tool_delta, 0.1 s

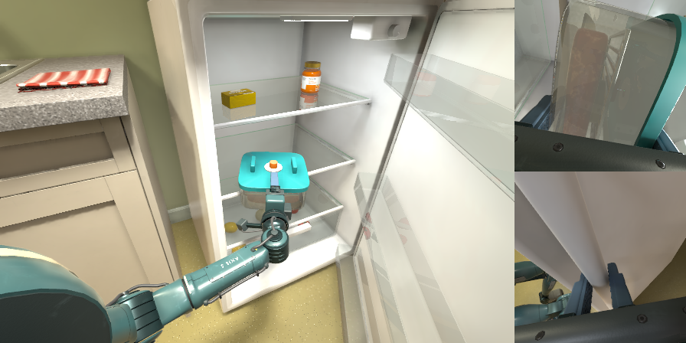R 450 170 92, -59 56 57, 69 0 72, 21. L 49 434 566, 4 0 100, 1 -100 0, 87. Base. Head 27 33. Camera 1035, 0 55 84, 100 0 0

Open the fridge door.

R495497499501499502494 L506505530496506499494 B500500500
